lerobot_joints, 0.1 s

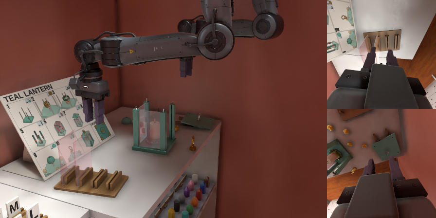R joints -24 -7 14 118 -15 -93 8, 280 -290 245, 0 0 -100, -16 -99 0, 40. L joints -10 -3 14 99 -8 -89 -102, 363 311 202, 0 -1 -100, -100 10 0, 32. Torso joints 786. Base. Camera -208 1074 522, 39 -87 -30, -91 -40 0
{"right_j1.pos": -24.3, "right_j2.pos": -7.2, "right_j3.pos": 14.0, "right_j4.pos": 117.8, "right_j5.pos": -14.7, "right_j6.pos": -92.8, "right_j7.pos": 8.1, "right_grip.pos": 43, "left_j1.pos": -9.9, "left_j2.pos": -3.0, "left_j3.pos": 13.9, "left_j4.pos": 99.1, "left_j5.pos": -7.6, "left_j6.pos": -88.9, "left_j7.pos": -102.1, "left_grip.pos": 34, "t1.pos": 785.7, "forward.pos": 0.0, "left.pos": 0.0, "turn_left.pos": 0.0}

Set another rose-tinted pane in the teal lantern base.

{"right_j1.pos": -24.3, "right_j2.pos": -7.2, "right_j3.pos": 14.1, "right_j4.pos": 117.8, "right_j5.pos": -14.7, "right_j6.pos": -92.8, "right_j7.pos": 8.0, "right_grip.pos": 43, "left_j1.pos": -6.2, "left_j2.pos": -2.2, "left_j3.pos": 18.1, "left_j4.pos": 94.9, "left_j5.pos": -3.5, "left_j6.pos": -88.4, "left_j7.pos": -97.2, "left_grip.pos": 34, "t1.pos": 785.7, "forward.pos": 0.1, "left.pos": 0.1, "turn_left.pos": 0.0}
